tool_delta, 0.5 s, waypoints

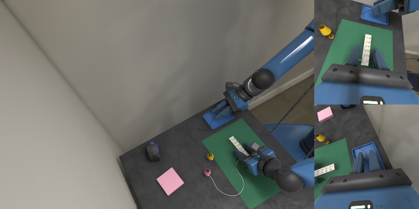R 107 880 493, -73 64 -23, -29 1 96, 19. L 179 887 332, -37 64 67, 88 0 48, 40. Camera 911, -14 83 54, 99 17 0

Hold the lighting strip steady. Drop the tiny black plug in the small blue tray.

R513499485500500500540 L514501486500500500520
